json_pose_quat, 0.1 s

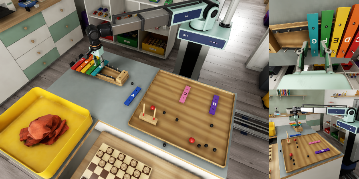R 670 -502 77, 0 0 -100, -3 -100 0, 39. Camera 1326 92 812, -58 -29 -76, -45 89 0
{"arm": {"position": [0.670, -0.502, 0.077], "rotation": [0.000, 1.000, -0.014, 0.000], "gripper": 0.039}}

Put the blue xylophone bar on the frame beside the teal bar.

{"arm": {"position": [0.670, -0.502, 0.095], "rotation": [0.000, 0.999, 0.047, 0.000], "gripper": 0.042}}
